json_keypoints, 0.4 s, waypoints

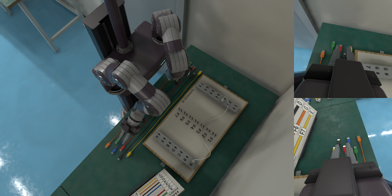R 212 -364 102, 0 -80 -59, -100 -1 1, 22. L 213 252 104, 1 80 -59, 100 -1 0, 22. Base. Camera 613 -428 1305, -35 26 -90, 75 66 -10
{"right": {"points": [212.8, -267.8, 172.9, 233.4, -364.2, 101.3, 191.6, -364.4, 101.8]}, "left": {"points": [212.7, 155.8, 175.5, 234.4, 252.0, 104.1, 192.6, 252.5, 104.3]}, "base": [0.0, 0.0, 0.000]}

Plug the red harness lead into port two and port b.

{"right": {"points": [211.4, -291.3, 98.4, 233.4, -386.7, 26.0, 191.6, -387.3, 26.1]}, "left": {"points": [210.9, 191.1, 97.7, 231.2, 287.3, 25.9, 189.4, 287.3, 26.2]}, "base": [0.1, 0.0, 0.000]}
